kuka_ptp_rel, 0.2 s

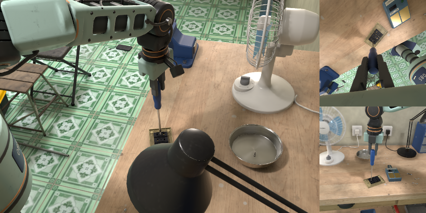R joints 62 57 69 98 -58 68 -92, 566 -186 188, 0 0 -100, -91 -41 0, 19. Torso joints 248. Camera 269 -782 775, 32 65 -69, 87 -49 -5

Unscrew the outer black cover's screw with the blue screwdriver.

PTP_REL {A1 -1.61, A2 -3.08, A3 -4.07, A4 0.26, A5 3.91, A6 -2.87, A7 22.78}
GRIP(0.0)
